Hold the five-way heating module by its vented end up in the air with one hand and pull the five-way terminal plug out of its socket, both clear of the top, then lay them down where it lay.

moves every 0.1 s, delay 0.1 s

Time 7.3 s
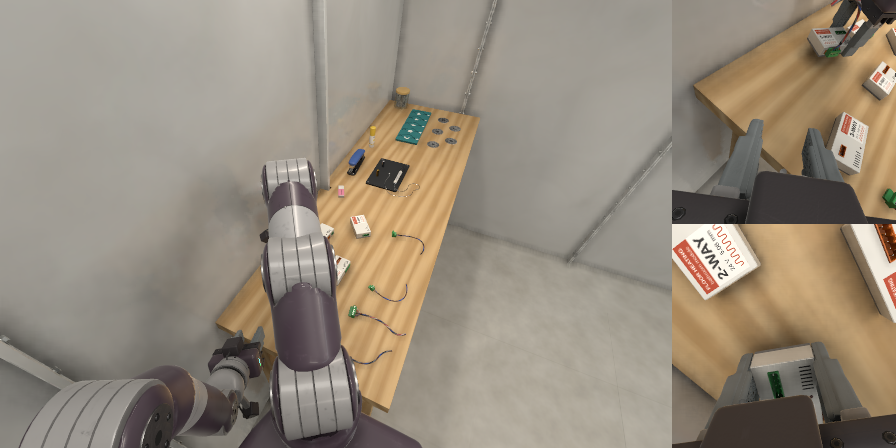C546 R474693398500600500560500420050e481584351 L450680331500550587599486508038e451584261

R502477462493516501500 L492497507525505507500
R501481455491520501500 L494494507525505507500
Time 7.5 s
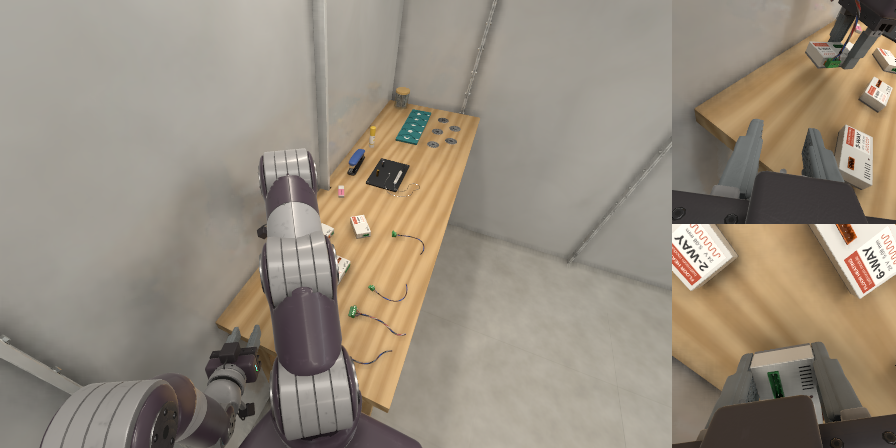C546 R474687388499600494547495412050e482577348 L448680334502529596600491501038e448593263

R497482451490523501500 L497492507525505506500
R494481451489524501500 L501488508525505506500
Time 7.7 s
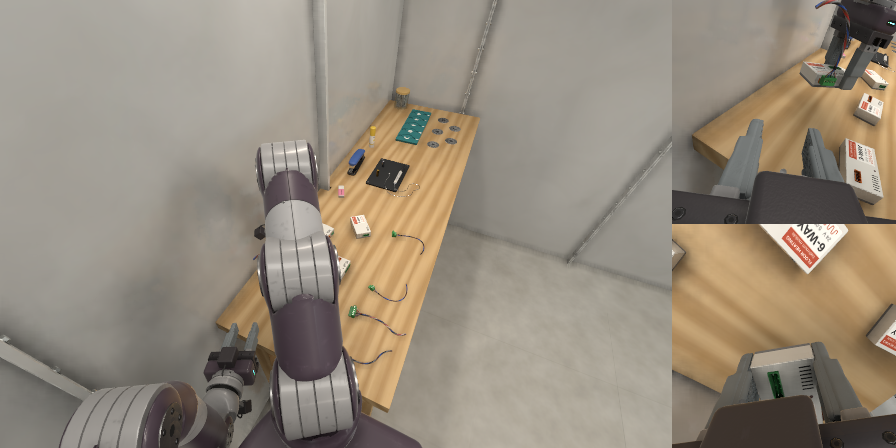C546 R473684380497599489535491407050e482572344 L447678335504516599600495497038e446601265

R491480453489523501500 L505485509525505507500
R488479456489523502500 L509481509525505507500
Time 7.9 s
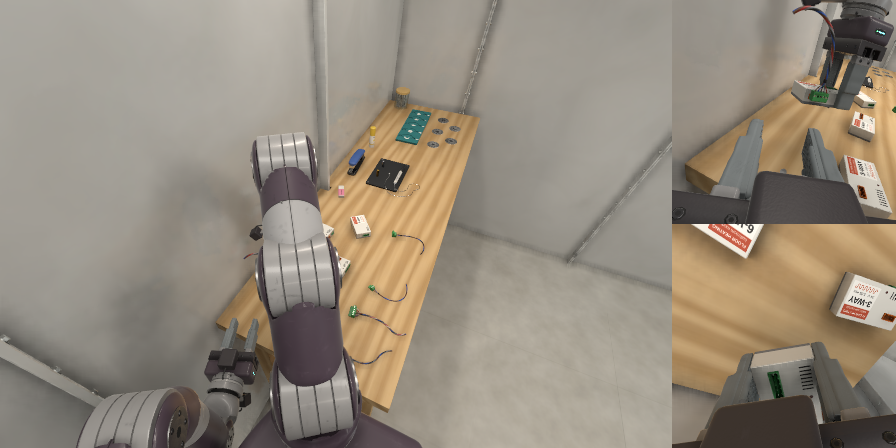C546 R471680370494598482518484403050e482567340 L448675338507498600600501493038e446609266

R487479460490522502500 L511478509523504506500
R490483469492516501500 L511481507518503504500
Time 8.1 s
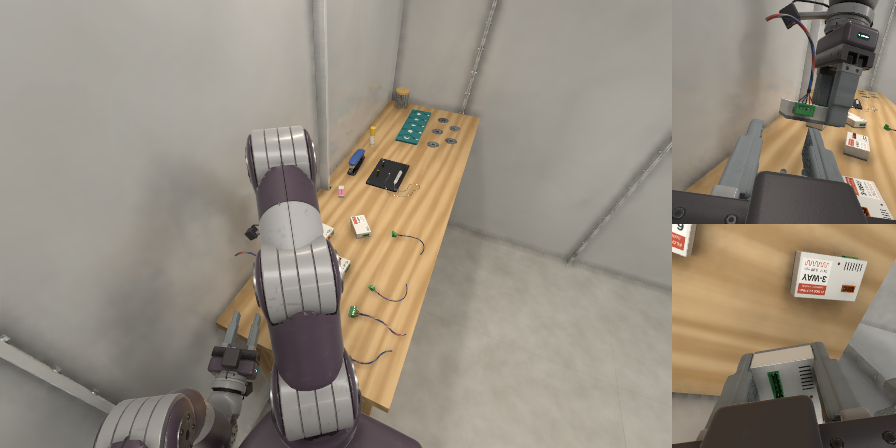C546 R468676362489597477501477403050e482562336 L451671340511481598599507490038e446615266

R494489480495510501500 L508487504512503503500
R496494490497505501500 L504493501
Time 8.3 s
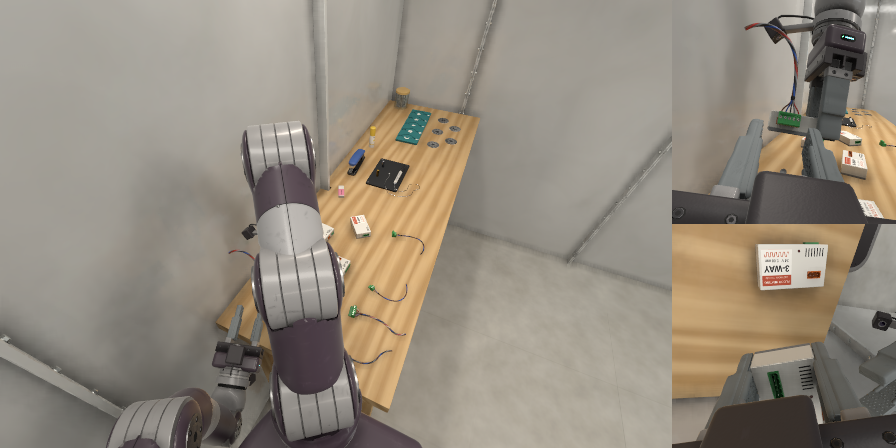C546 R467673357487596474494473404050e482560334 L452668341514472595599511489038e446618267

hold
hold
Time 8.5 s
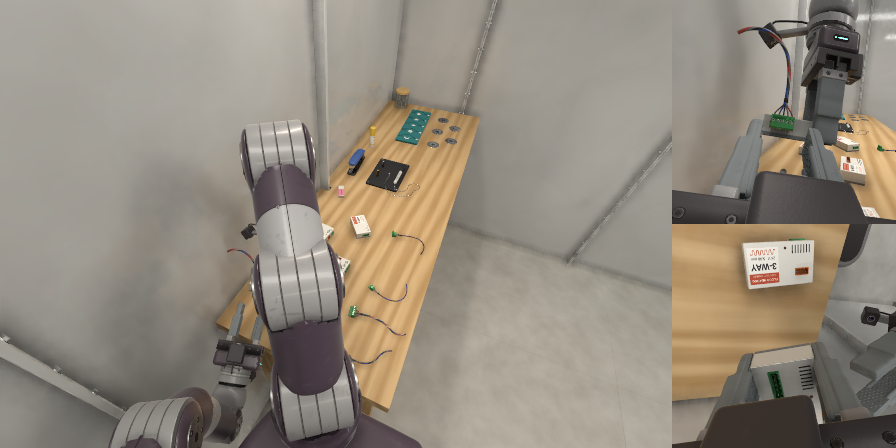C546 R466673357486595473493472404050e482560334 L453668341514471595599511488038e446618267

hold
L501496505
L502494512
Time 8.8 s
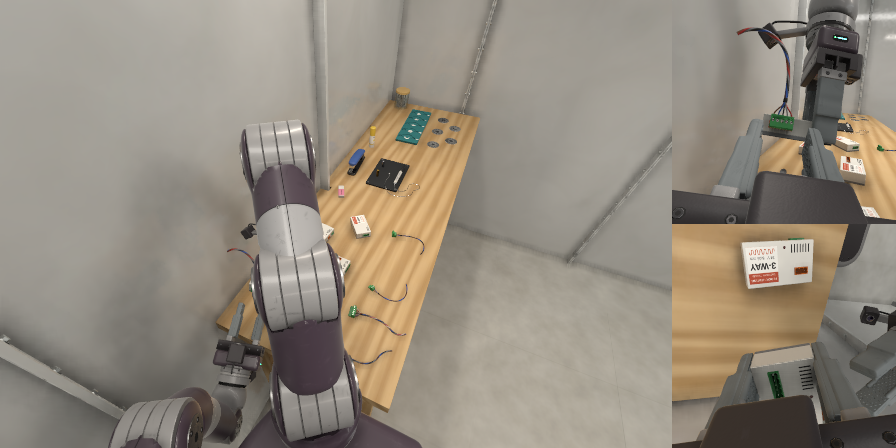C546 R466673357486595473493472404050e482560334 L453667342514471595599511489038e446618267

L503493517
L503493518
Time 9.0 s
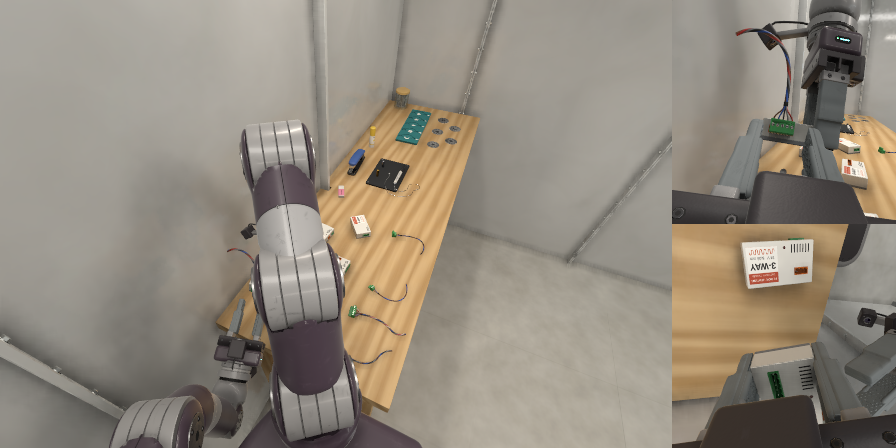C546 R466673357486595473493472404050e482560334 L453666345514471595599511489038e447618268

L503494514
L502495509
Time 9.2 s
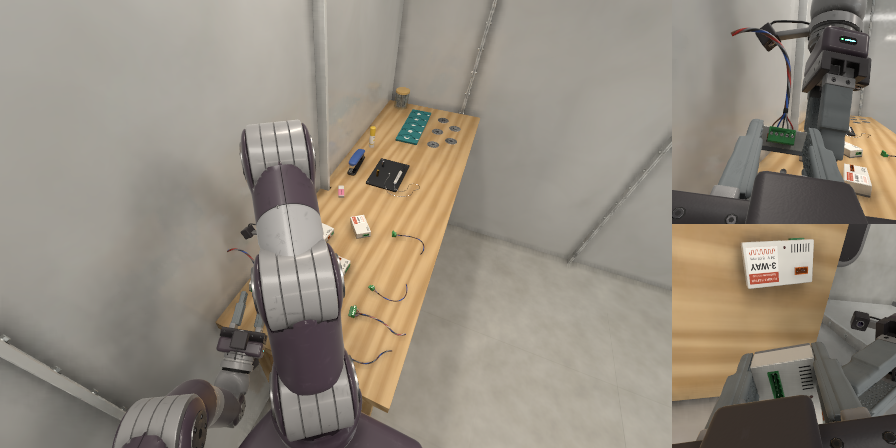C546 R466673357486595473493472404050e482560333 L454665350514471595599511488038e448618268

L501497504
L500498501
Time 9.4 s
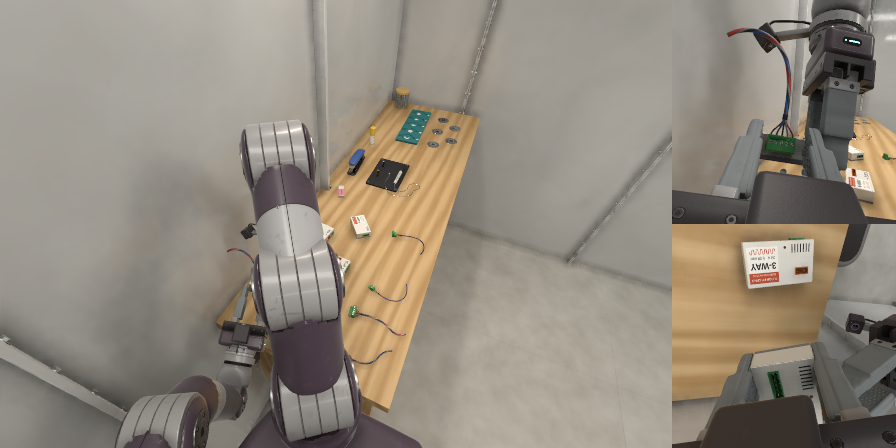C546 R466673357486595473493472404050e482560333 L454664351514471595599511488038e448618268

hold
hold
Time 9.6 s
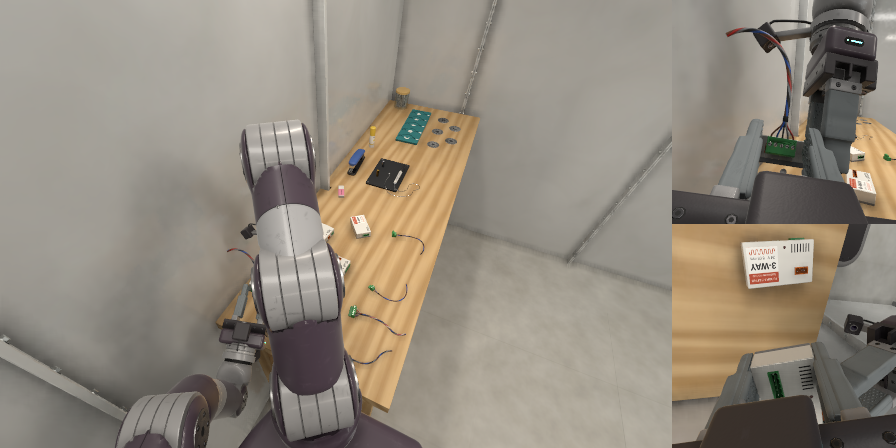C546 R466673357486595473492472404050e482560334 L454664352514471595599511488038e448618268

R501499498500500500500 L501499499500500500462
hold
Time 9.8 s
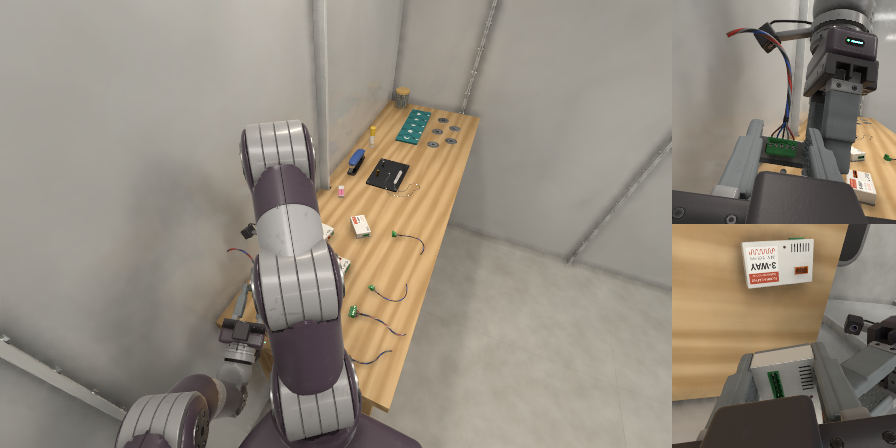C546 R466673357486595473492472404050e482560334 L454664352514472595599511489036e448618268

hold
hold
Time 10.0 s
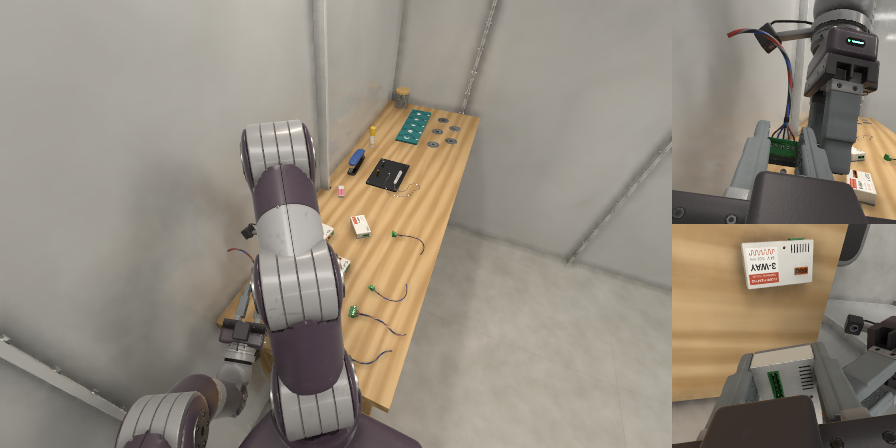C546 R466673357486595473492472404050e482560334 L454664352514472595599511489027e448618268

L500499498
L500498495
L500497492
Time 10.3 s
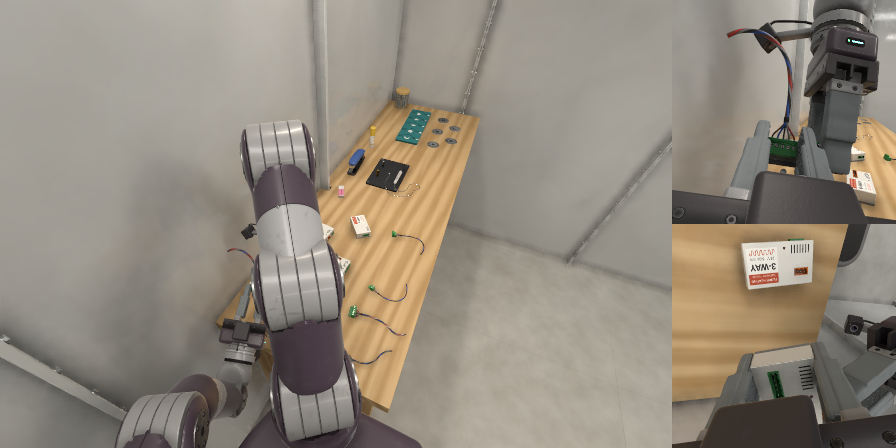C546 R466673356486595473492472404050e482560333 L454664351514472595599511488026e448617268

L500496490
L500495488
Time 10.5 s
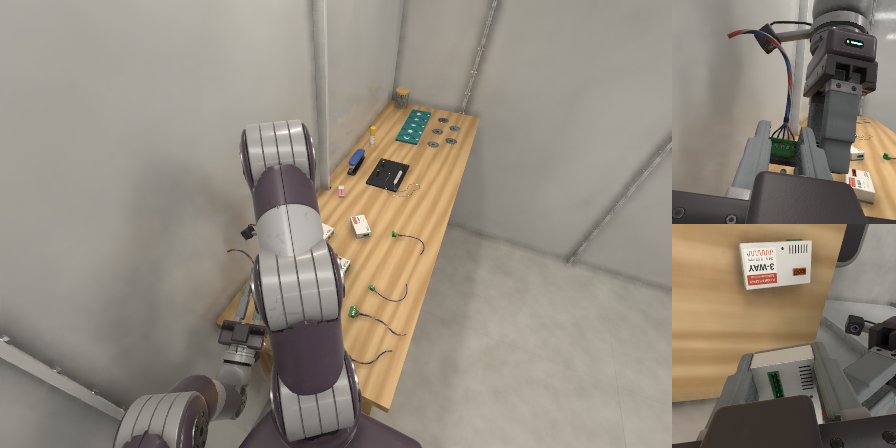C546 R466673355486595472494471405050e482560333 L454664350514472595599511489025e448616268

L499495486
L499495485
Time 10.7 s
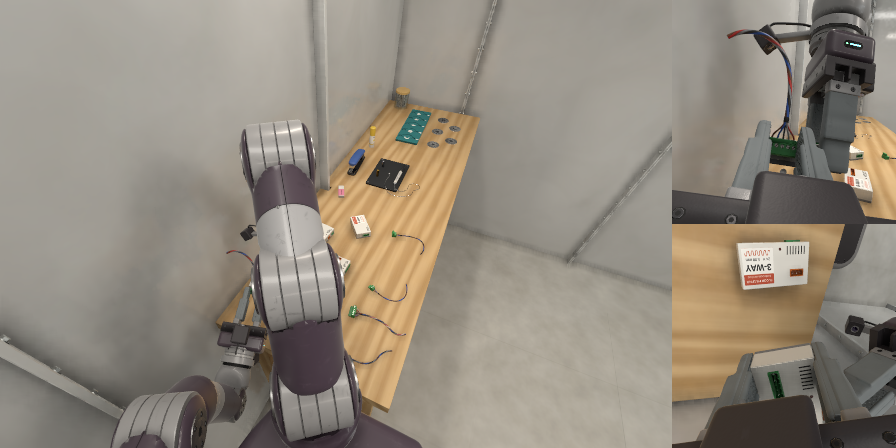C546 R466673355486595471495471405050e482560333 L454663349514472595599511488025e447615268

L499496486
L499496489
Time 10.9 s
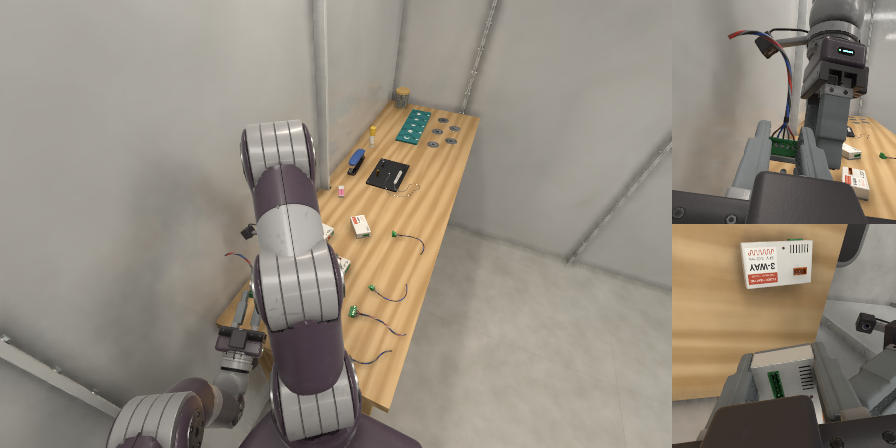C546 R466673357486595473492472404050e482560334 L453662345514472595599511489025e447613267

hold
hold
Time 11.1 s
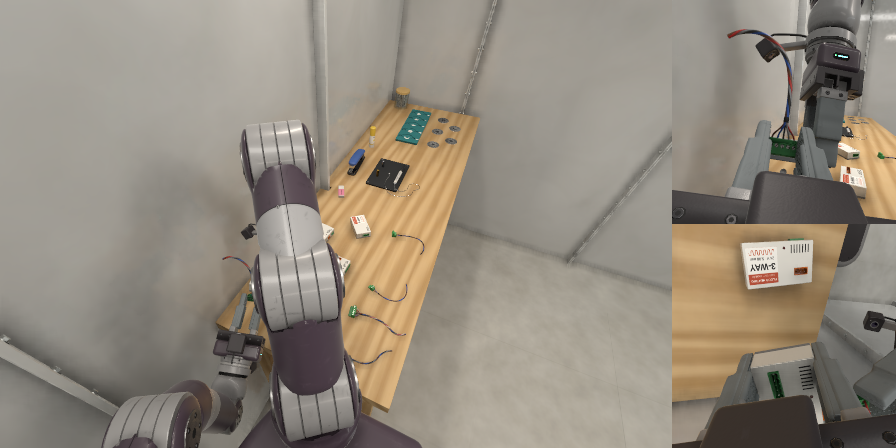C546 R466673357486595473492472404050e482560334 L453662344514472595599511489025e447613267

hold
R502502507502496500500 L500498501499500501500
